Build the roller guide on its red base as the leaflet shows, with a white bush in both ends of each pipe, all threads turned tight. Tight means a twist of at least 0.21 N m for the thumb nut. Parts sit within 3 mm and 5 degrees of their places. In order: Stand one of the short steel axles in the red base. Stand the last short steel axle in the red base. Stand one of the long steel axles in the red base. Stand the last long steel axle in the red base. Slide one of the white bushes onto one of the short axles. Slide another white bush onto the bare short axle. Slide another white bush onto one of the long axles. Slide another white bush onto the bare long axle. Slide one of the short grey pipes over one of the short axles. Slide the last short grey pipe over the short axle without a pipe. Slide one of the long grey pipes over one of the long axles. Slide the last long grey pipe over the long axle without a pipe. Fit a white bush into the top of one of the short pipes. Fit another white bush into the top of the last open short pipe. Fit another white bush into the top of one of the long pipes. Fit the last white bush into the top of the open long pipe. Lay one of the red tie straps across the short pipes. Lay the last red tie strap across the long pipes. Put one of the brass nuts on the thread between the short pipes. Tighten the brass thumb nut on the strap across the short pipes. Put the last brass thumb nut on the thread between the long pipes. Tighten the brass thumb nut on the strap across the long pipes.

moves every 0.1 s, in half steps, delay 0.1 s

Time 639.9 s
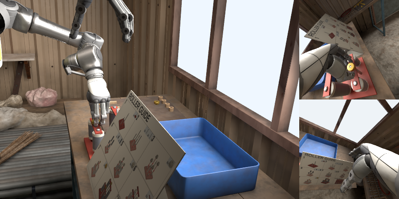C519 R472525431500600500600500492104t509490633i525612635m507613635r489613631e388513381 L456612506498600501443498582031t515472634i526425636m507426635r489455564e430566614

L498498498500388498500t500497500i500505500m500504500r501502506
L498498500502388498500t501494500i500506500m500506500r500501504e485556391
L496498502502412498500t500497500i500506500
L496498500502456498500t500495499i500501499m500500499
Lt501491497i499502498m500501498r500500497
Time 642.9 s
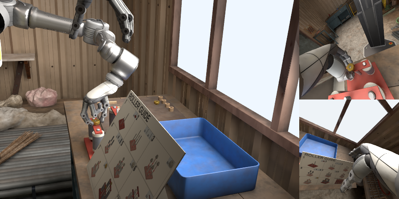C519 R472525430500600500600500492104t509490633i525612635m507613635r489613631e388512381 L456612505500600502581499559026t515470634i526427635m507428635r489454560e442546594

L498498502498396498500t500501500m500499500
L498498500496404498500e482500568
L494498501496404500500e467566557
L492500501498398500500t500501500i500501500r500501502e457612538
L496498502498394498500r500501506e457618510
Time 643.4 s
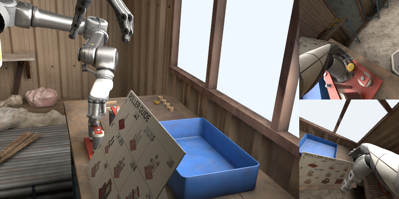C519 R472525430500600500600500492104t509490633i525612635m507613635r489613631e388513381 L456612506498600502499498600029t515471634i526425635m507426635r489454560e437548614

L498496500498390496500t500502500r500501506
L498498498498388496500r500501506
L498498498500388496500r500502505
L498500500500388498500t500498501i500503500m500503500r500501505e486566407
L498498500502388498500t500497501i500505500m500505500r500501503
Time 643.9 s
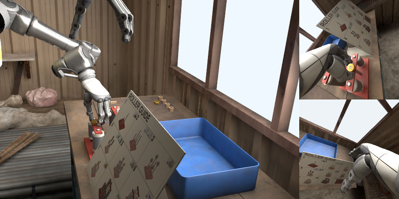C519 R472525430500600500600500492104t509490633i525612635m507613635r489613631e388512381 L456612505498600499415499552030t515473634i526426635m507426635r489456568e427576607

L496498502502414498500t500501500i500505500
L496498500502458498500t500497499i500501500m500499500
L498498502502488498500t501493498i499501499m500500499r500500499
Lt501488497i499503498m500503498r500500497
Lt501486497i499504498m500505498
